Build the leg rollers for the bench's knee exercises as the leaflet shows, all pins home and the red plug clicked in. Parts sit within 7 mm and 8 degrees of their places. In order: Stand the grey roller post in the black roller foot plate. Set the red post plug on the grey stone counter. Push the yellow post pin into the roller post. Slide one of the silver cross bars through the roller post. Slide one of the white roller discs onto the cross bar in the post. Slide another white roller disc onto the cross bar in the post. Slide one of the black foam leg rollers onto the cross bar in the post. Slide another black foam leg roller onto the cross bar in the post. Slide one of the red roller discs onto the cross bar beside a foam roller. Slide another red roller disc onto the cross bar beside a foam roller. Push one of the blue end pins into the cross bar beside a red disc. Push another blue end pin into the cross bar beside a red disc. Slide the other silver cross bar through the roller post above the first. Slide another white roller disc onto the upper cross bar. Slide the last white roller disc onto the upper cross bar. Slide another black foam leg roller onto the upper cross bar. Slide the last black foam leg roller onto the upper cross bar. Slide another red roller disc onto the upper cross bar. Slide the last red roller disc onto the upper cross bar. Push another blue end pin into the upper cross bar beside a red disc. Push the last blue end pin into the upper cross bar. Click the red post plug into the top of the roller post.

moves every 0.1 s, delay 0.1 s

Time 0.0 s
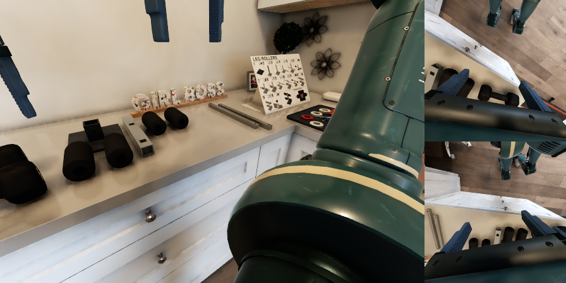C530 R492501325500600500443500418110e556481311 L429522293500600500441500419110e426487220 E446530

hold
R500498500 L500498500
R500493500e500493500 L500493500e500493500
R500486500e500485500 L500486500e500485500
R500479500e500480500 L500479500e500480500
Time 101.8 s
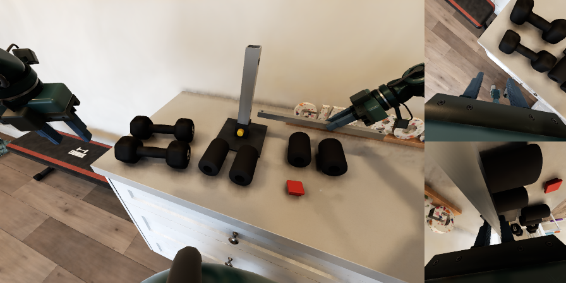C540 R591580365440576523465500407020e624541277 L423561323497596528599500512051e372528257 E493540

R494498501
R494498501501500501500
R494498501
R494498501
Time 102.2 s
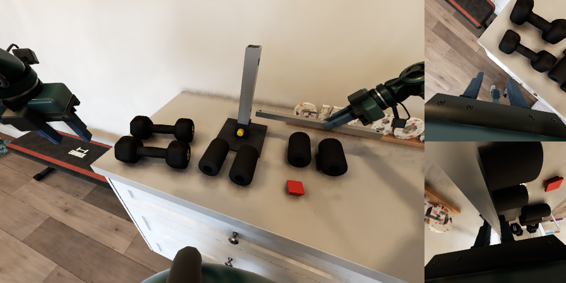C540 R589579365440576524464501407020e624541277 L423561323497596528599500512051e372528257 E493540

R494498501
R494498501
R494498501
R494499502
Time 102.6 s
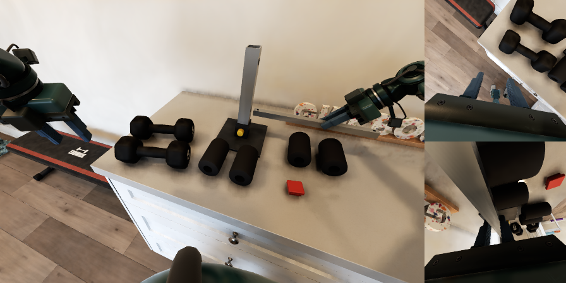C540 R586579366439576524464501407020e624541277 L423561323497596528599500512051e372528257 E493540

R495499502
R495499502
R495499502
R494499502
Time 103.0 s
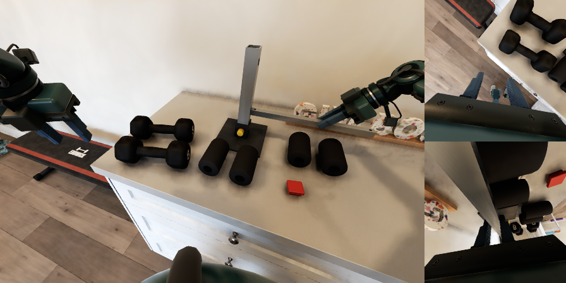C540 R584579366439576524464501407020e623541278 L423561323497596528599500512051e372528257 E493540

R494499502
hold
hold
hold
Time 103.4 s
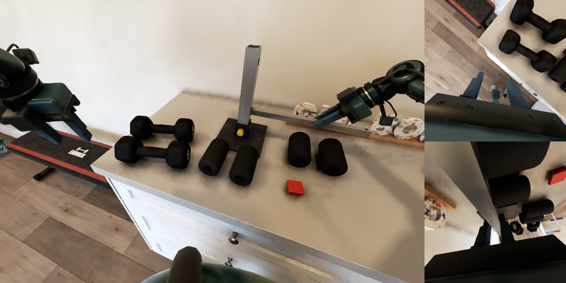C540 R582579367439576524464501407020e623541279 L423561323497596528599500512051e372528257 E493540

R493499502
R485500505
R476500509
R470499511
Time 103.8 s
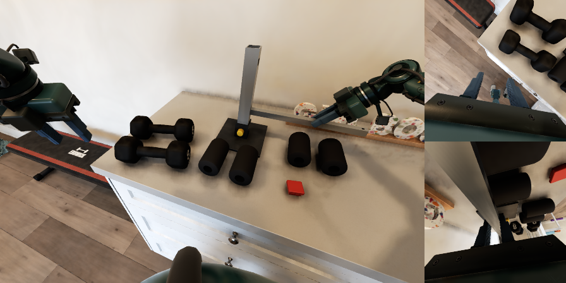C540 R579579368439576524464501407020e622541281 L423561323497596528599500512051e372528258 E493540

R463499514
R457499517
R455499518
R454498518
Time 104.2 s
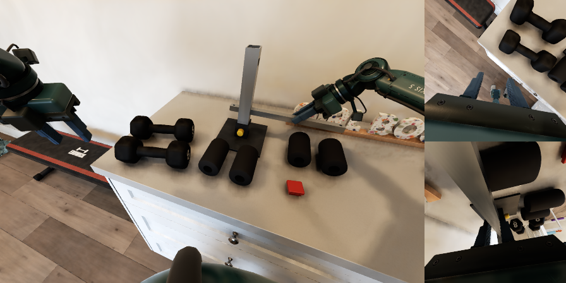C540 R564579374439576524464501407020e617542288 L423561323497596528599500512051e372528258 E493540

R456498517e478496524
R456499516e477496523
R465499513
R475499510
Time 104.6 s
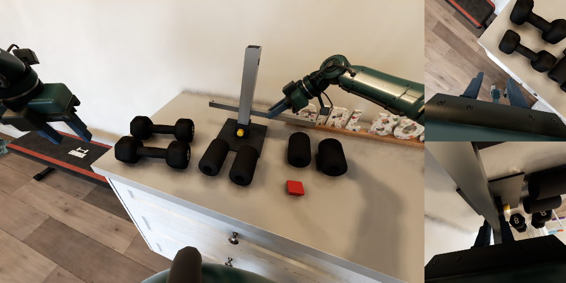C540 R545579381439576523464500407020e607541299 L423561323497596528599500512051e372528258 E493540

R485499506501500500500
R491499503
R496499501
R497500501
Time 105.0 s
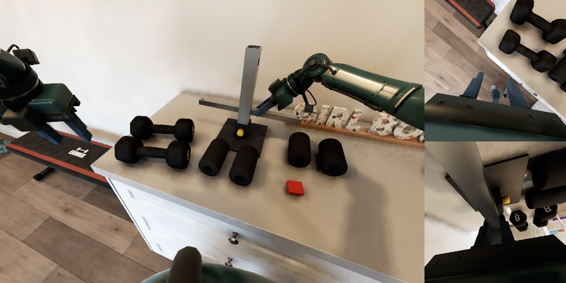C540 R537579384440576524464501407020e602540303 L423561323497596528599500512051e372528258 E493540

hold
hold
hold
hold
R500500500500500500514
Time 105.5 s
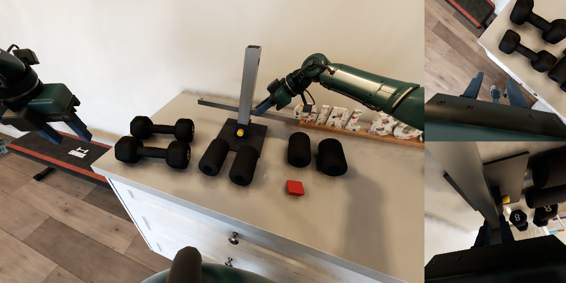C540 R536579385439576524464501407020e601541303 L423561323497596528599500512051e372528258 E493540

hold
hold
hold
R501499499 L501500501500500500511
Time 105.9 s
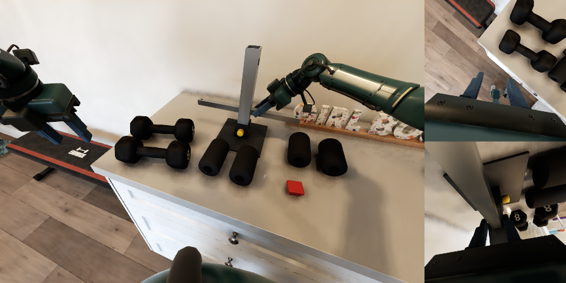C540 R536579385439576524464501407034e601540303 L423561323497596528599500512051e372528258 E493540

R508490497 L505501504502503499500
R516481494 L509502507504506499500
R520475492500499500500 L513502509505509498500
R519476491502497498528 L516502511505510498500
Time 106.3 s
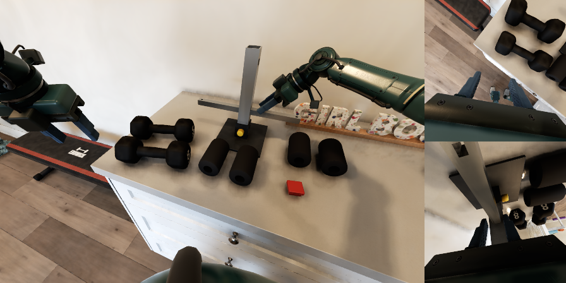C540 R541574383439576524464501407034e603539301 L426561325500595532600498506062e372528258 E493540

R513485491507490492500 L517503513506511498500
R506494491513482486500 L519504515507513497500
R502500491517476482500 L521504515507514497500
R502501490520472479500 L523504516508515497500
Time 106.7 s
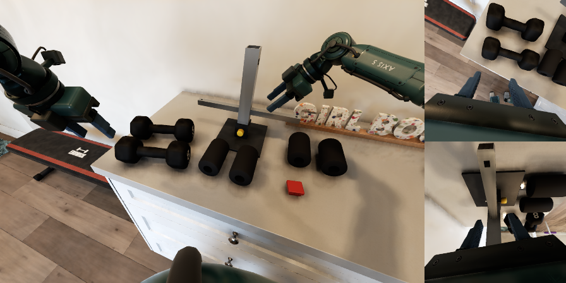C540 R545569379446581524483518403060e607536299 L434563331510592539599495488062e373530260 E493540

R503502490521471478500 L523503516508515497500
R502500490521471478500 L523503516508515496500
R502500491520472479500 L523503516508515496500
R502500492520472478500 L523504516509515497500
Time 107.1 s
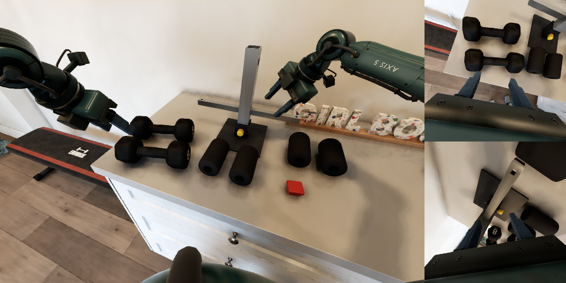C540 R546569375461587531533544417062e609534296 L444564338523586546594493466062e375532264 E493540

R501500492521471478500 L523504516509514497500
R501499492521471478500e509496490 L523504515508514497500
R501499492520472479500e509497490 L522503515508515497500
R501498492520472478500e510497488 L522503515508515496500
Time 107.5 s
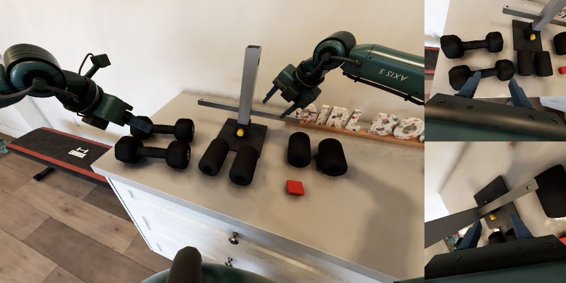C540 R547569371474585545576547455062e612532293 L453566345537579549584495446062e377536268 E493540

R500499491520471478500 L521503513507513497500e506504509
R499498492520472479500 L519502512506511497500
R499498492519473480500 L515501510506510498500
R499499492518475481500 L512503507505508498500
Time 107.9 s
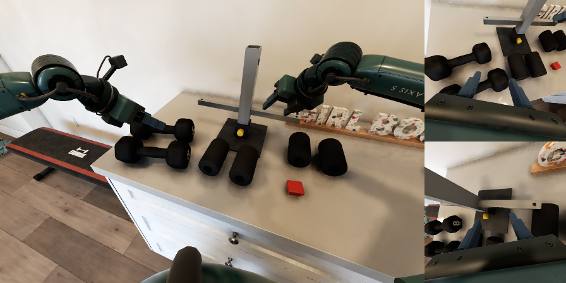C540 R547568367477576561597522509062e617532286 L463567351551571548571498429062e380539273 E493540

R499499494515479484500 L510501507504507498500
R499499495512484488500 L509501506503506499500
R499499497507491493500 L506501504
R500500499
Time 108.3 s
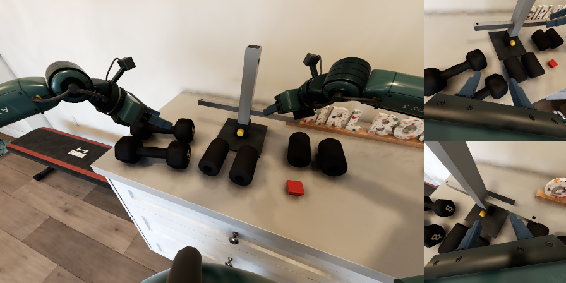C540 R546568365475568569594501534062e620534283 L466568353556569547565500424062e382541275 E493540

hold
hold
B500500499
B499497493
B498493482
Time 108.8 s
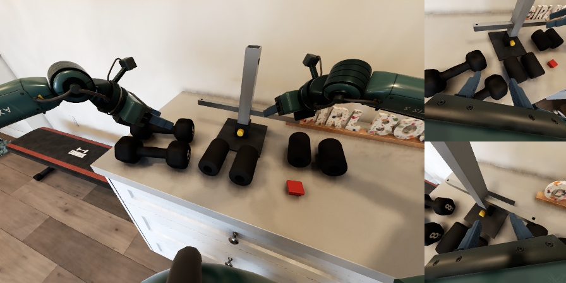C540 R546568365475568569594500534062e621534282 L466568353556568547565500424062e382541275 E493540

B497488468
B496483455
B495478444
B494475435
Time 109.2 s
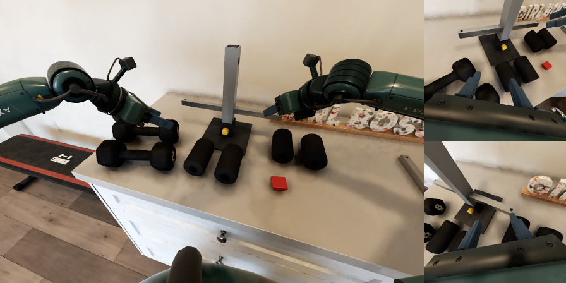C540 R546567365475568569594500534062e621534282 L466568353556568547565500424062e382541275 E493540

B493473428
B492472425
B491471423
B492471424
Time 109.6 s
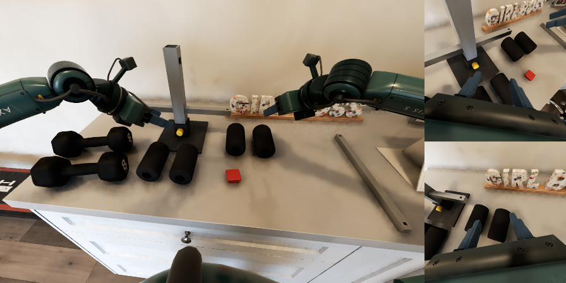C540 R546568365475568569594500534062e621534282 L466568353556569547565500424062e382541275 E493540

B492473427
B493476433
B494479442
B496482452
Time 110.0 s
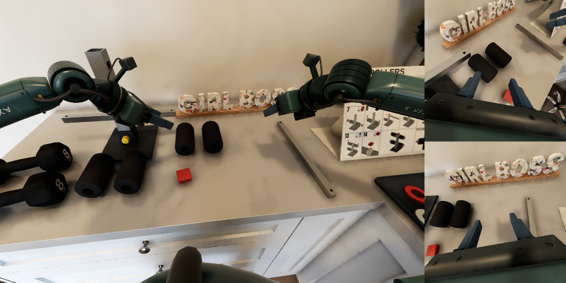C540 R546568365475568569594500534062e623534280 L466568353555569547565500424062e384541277 E493540

L499500500 B497486465
B498491477
B499496490
B501497491
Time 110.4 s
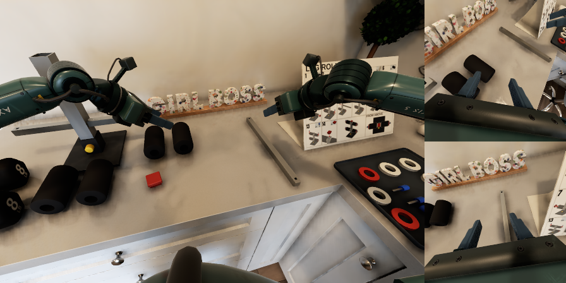C540 R546568365475568569594500534062e620534282 L466567353555569547565500424062e381541275 E493540

L499500500500500499500 B503494483
B505489468
B507483455
B508478444
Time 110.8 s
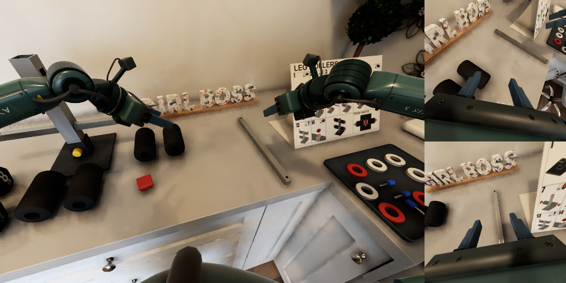C540 R546567365475568569594500534062e621534282 L466567353556568547565500424062e382541275 E493540

B509475436
B510473430
B511472424
B510471423
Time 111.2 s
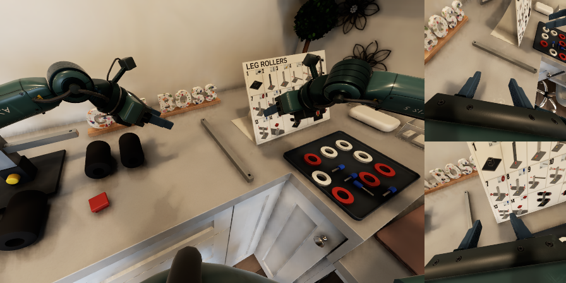C540 R546567365475568569594500534062e621534282 L466567353556568547565500424062e382541275 E493540

B510472424
B510472426
B509475432
B508478441
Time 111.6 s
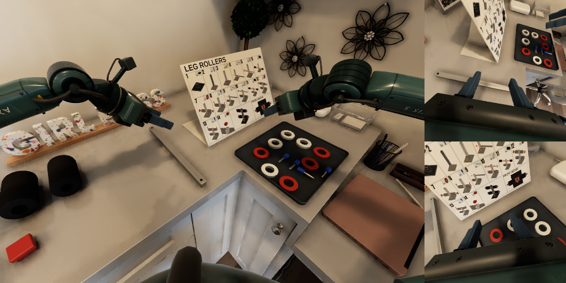C540 R546567365475568569594500534062e620534282 L466567353556568547565500424062e382541275 E493540

B507482451
B506486462
B504490475
B502495488
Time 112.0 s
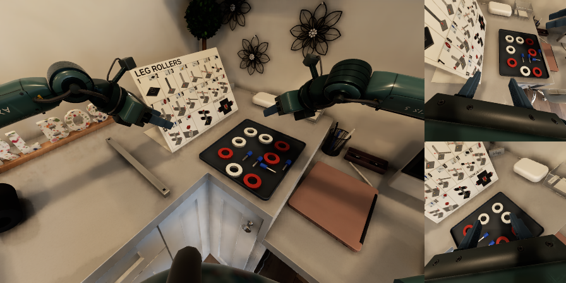C540 R546568365475568569594500534062e620534282 L466567353556568547565500424062e382541275 E493540

hold
hold
hold
hold
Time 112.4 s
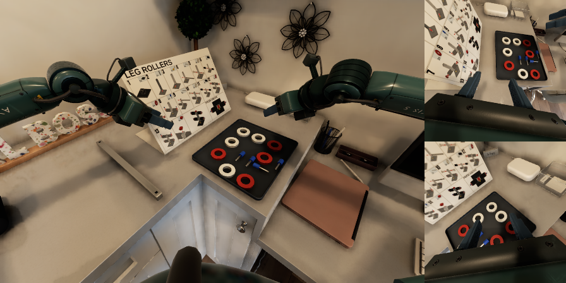C540 R546567365475568569594500534062e621534282 L466567353556568547565500424062e382541275 E493540

R500507504 L513507506
R499513508 L527514512
R499520512 L540521518
R499524514 L545523521
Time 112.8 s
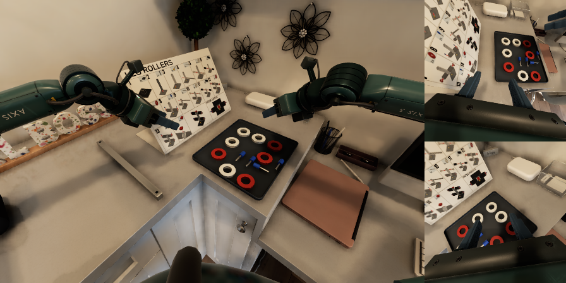C540 R546570367475568569594500534062e620535284 L472570355556568547565500424062e385542279 E493540

R499527516 L548525522
R498528517500499500500 L549526522
R498529517 L550526522
R498528517 L549525523501499500500e547507523
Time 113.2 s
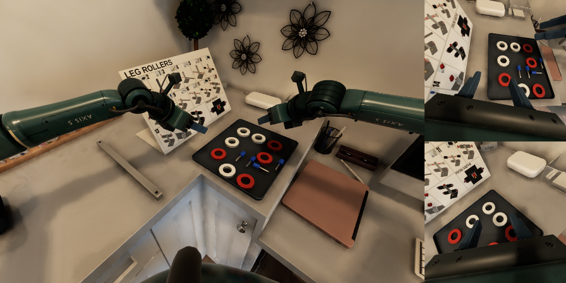C540 R545581373475568569594500535062e617538288 L492581364556568547565499424062e401546292 E493540

R499525515e491506511 L548525522e550509520
R499521513 L546523521
R499515510 L536519517
R499512506 L527514512
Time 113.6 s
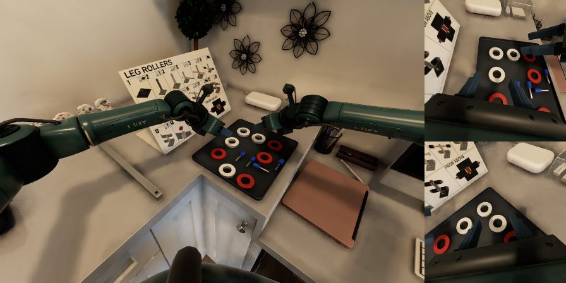C540 R544592380474568569594500535062e613541292 L512591373556568547565499424062e422551300 E493540

R499506503 L514507507
hold
hold
hold
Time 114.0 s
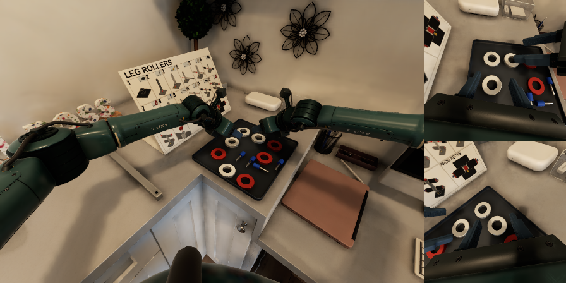C540 R544595382474568569594500535062e612543293 L519595377556568548565500424062e431553302 E493540

hold
hold
R498510504500499500500 L502511502500499501500
R496520507499498500500 L504522504
R496525505 L504526503
